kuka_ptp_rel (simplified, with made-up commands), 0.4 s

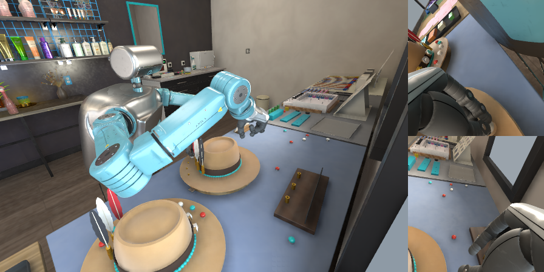R joints 107 62 -66 93 105 -75 22, 561 -260 1062, -14 40 -91, 94 34 0, 9, tips 16 30 124, 16 64 125, 7 44 74. L joints 88 21 -80 117 95 -67 -29, 336 -38 859, 1 0 -100, 50 86 0, 0, tips 15 -40 124, 24 -49 125, 6 -47 123. Torso joints 187. Base. Camera 467 -794 1320, -8 90 -44, 100 6 -6

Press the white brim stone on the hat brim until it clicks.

R: PTP_REL {A1 0.02, A2 0.16, A3 0.03, A4 0.32, A5 0.00, A6 0.03, A7 0.16}
R: GRIP(9.3)
L: PTP_REL {A1 3.51, A2 0.15, A3 3.65, A4 0.94, A5 3.69, A6 -2.50, A7 2.83}
L: GRIP(21.6)
L: SET_thumb({thumb_x -0.8, thumb_y 20.2, thumb_z 2.6})
L: SET_index({index_x 1.1, index_y -16.7, index_z 2.2})
L: SET_middle({middle_x -0.1, middle_y -19.8, middle_z 2.2})
